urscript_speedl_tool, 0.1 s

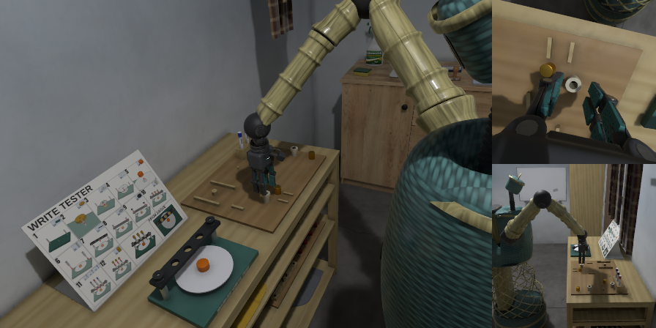R -28 708 991, -1 100 0, -60 0 -80, 46. Base. Camera 794, -7 53 85, 99 13 0

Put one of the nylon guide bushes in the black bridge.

speedl(in_tool([0.004, 0.000, 0.070, 0.00, 0.00, 0.00]), a=5)
rq_move(149)
set_base([0.000, 0.000, 0.00])
